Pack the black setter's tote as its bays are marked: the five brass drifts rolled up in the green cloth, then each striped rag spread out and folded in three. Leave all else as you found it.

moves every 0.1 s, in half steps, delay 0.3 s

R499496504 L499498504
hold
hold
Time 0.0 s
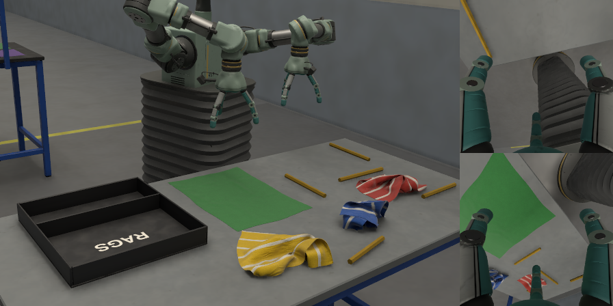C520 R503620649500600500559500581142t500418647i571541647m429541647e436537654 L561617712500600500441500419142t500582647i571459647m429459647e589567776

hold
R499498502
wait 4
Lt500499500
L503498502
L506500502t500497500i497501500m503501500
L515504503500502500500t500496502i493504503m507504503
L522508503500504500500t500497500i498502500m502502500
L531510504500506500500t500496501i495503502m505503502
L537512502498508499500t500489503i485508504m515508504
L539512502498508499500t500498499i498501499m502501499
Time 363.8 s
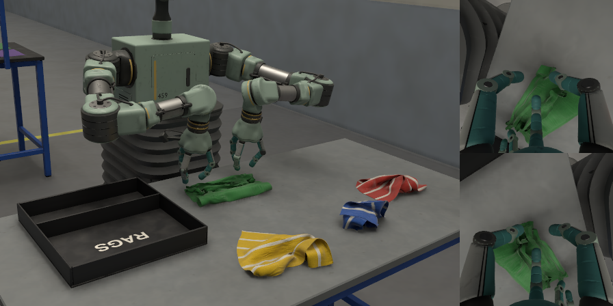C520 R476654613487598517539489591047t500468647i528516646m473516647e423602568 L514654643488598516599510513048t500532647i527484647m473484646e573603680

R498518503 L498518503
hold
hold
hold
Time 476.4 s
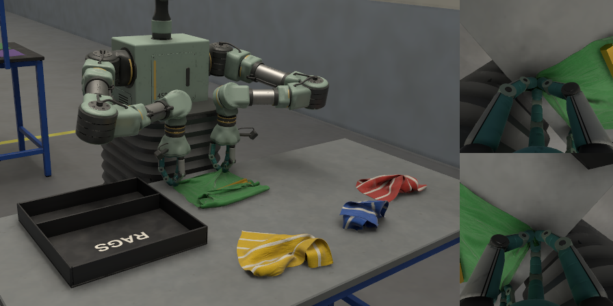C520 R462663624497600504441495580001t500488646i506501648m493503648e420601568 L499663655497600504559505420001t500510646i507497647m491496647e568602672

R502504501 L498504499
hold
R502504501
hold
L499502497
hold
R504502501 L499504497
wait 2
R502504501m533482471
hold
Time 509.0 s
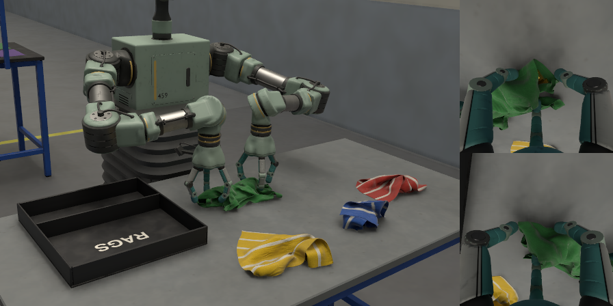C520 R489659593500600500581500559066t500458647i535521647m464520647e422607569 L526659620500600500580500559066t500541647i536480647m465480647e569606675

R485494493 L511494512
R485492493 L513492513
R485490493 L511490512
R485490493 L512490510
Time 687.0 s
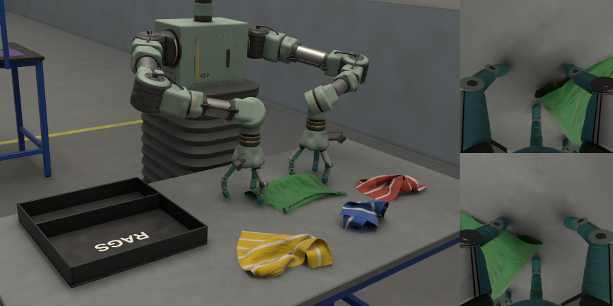C520 R517663606500600500437500578098t500443647i549529647m451528647e450587590 L570663648500600500563500422098t500557647i550471647m451471647e606588706

R501500503 L497500501
R504500505 L492500497
R506500509 L489500495
R508500510 L487500491
R510500511 L487500491
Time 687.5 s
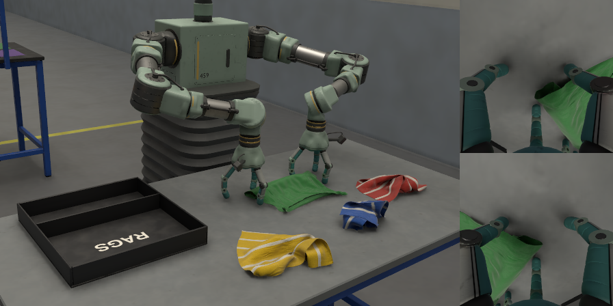C520 R517663606500600500437500578098t500443647i549529647m451528647e450587590 L570663648500600500563500422098t500557647i550471647m451471647e606588706

R511500509 L487500491
R511500509 L484500492
R510500511 L484500492i499501500
R510500511 L485500490
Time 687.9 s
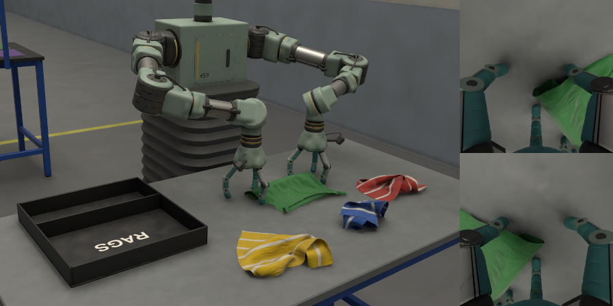C520 R518663607500600500437500578098t500443647i549529647m451528647e452588591 L568663647500600500563500422098t500557647i550471647m451471647e605589705

R510500511 L487500491m498500500
R510500511 L487500491
R510500511m499500500 L485498490
R510500511 L485498490
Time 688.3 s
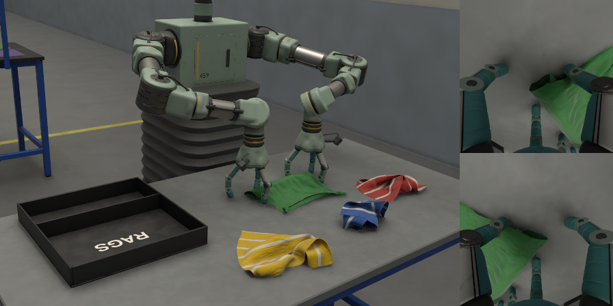C520 R520664608500600500437500578098t500443647i550529646m451528646e454588591 L566663645500600500563500422098t500557647i550471647m451471647e604589702

R511500509 L485500490
R511500509m498501500 L487500491
R510500511 L485500493
R510500511 L485498493
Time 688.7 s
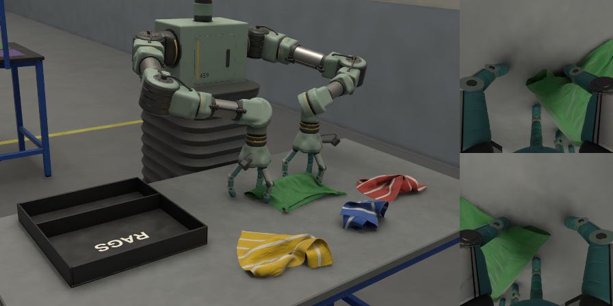C520 R522664610500600500437500578098t500443647i550529646m451528646e456588592 L564663643500600500563500422099t500557647i550472647m450471647e603589699

R510500511m498500501 L485498493
R510500511 L487498491i498500500
R510500511 L485500490
R510500511m499500500 L485500490
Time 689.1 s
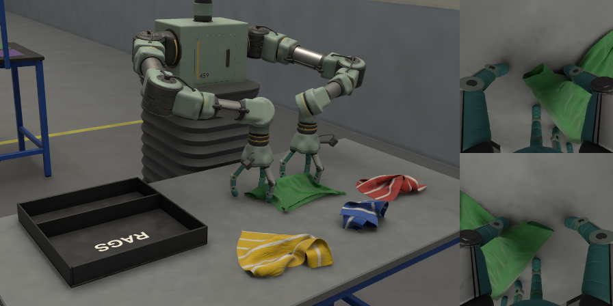C520 R524664611500600500437500578099t500443647i550529646m450529646e458589592 L561663642500600500563500422099t500557647i550472647m450471647e601590697

R510500511 L487498491
R510500511 L487498491
R511500509 L487498491
R509500508 L488500492i500500499
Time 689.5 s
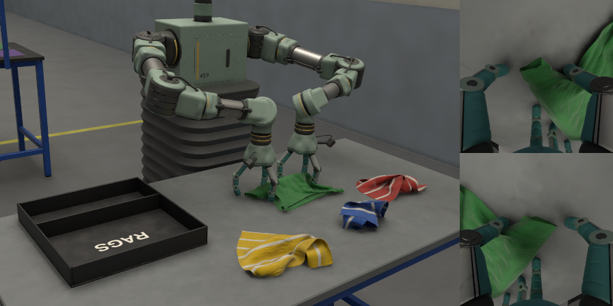C520 R525663612500600500437500578099t500443647i550529647m450529647e460589593 L559663640500600500563500422098t500557647i549471647m450471647e600590695

hold
L496498499i501500500
hold
hold
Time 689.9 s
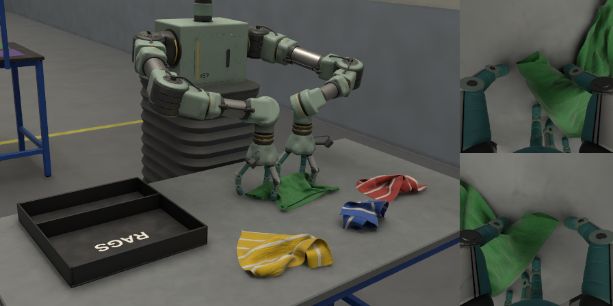C520 R527664614500600500437500578099t500443647i550529647m450529647e461589593 L558663639500600500563500422098t500557647i549472646m450471647e599590694

R498500503m499499500
L498498503
R497498505 L496498507500502500500m499500499
R496498507 L495496508
R495496508498500499500 L492496512
R492494509 L490494512500502500500m501500500
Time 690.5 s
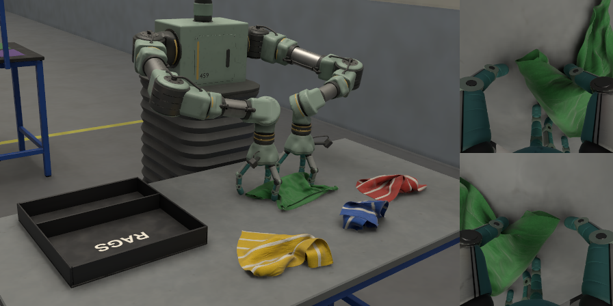C520 R527664614500600500437500578099t500443647i550529647m450528647e462589593 L557663639500600500562500422099t500557647i550471646m450472647e599590693

R492494509m500501500 L490494512500504500500m501500501
R493492507500498500500 L491492511500508500500
R495492508500490500500m501501500 L493492510500512500500
R496490507500484500500 L495490508500518500500
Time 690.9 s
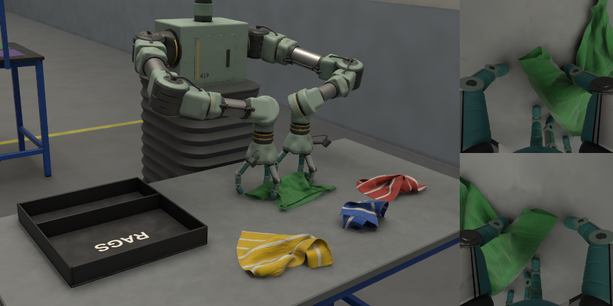C520 R527663615500600500437500578099t500443647i550529647m449528647e462589593 L556663640500600500562500421099t500557647i550472646m450471646e599590694

R496490507500480500500 L496490507500522500500
R497488505500480500500 L497490505500524500500
R497488505500478500500 L497490505500524500500
R497488505498478499500 L495488504500524500500
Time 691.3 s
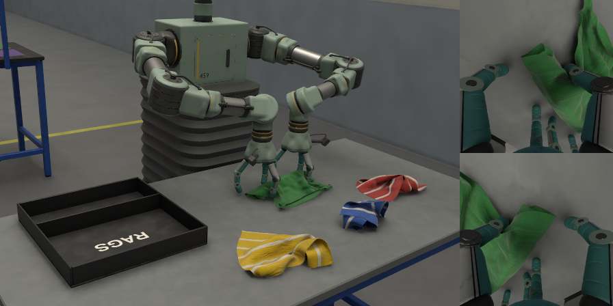C520 R526662616500600500433500574099t500443647i550529647m450529647e461588593 L555662641500600500556500417098t500557647i550472646m450472647e599589694

R497488505500478500500 L495488504498524499500
R497488505500478500500 L496488502498524499500
R497488505500478500500 L498488503500524500500
R497488505500478500500 L498488503500524500500
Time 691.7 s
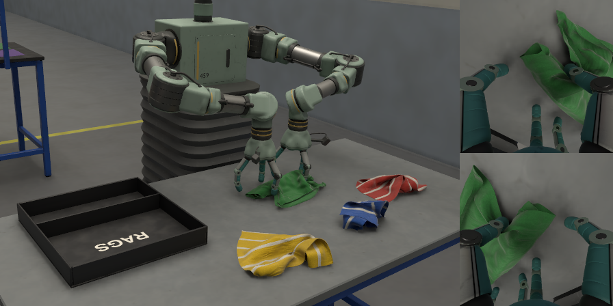C520 R526661616500600500423501564099t500443647i550529647m450529647e461586593 L555660642500600500542500409098t500557647i550472646m450472647e599587694

R497488505500478500500 L498488503500524500500
R498488503500478500500 L497488505500524500500
R498488503500476500500 L497488505500524500500
R497488505500476500500 L497490505500524500500
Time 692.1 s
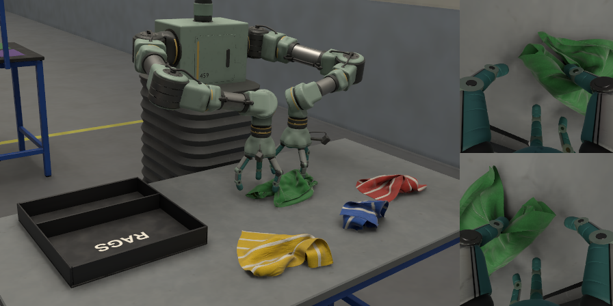C520 R525659617500600500416500554099t500443647i550529647m450529647e461584592 L554659642500600500530500405098t500557647i550472646m450472647e600585693

R497490505500478500500 L498490503500522500500
R499492504500480500500 L499492502500520500500
R498494503500484500500 L499492502500516500500
R498494503
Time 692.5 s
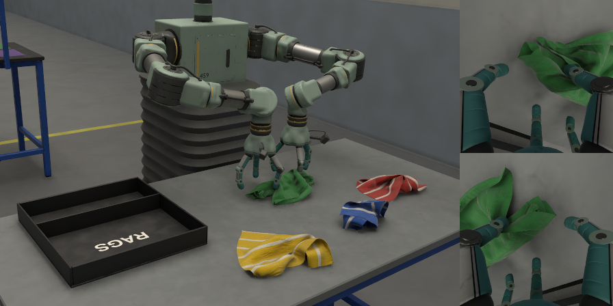C520 R525658617500600500410500544099t500443647i550529647m450529647e461582592 L554658642500600500518500402098t500557647i550472646m450472647e600583693

L499496502500506500500
R499496502498498499500
hold
hold
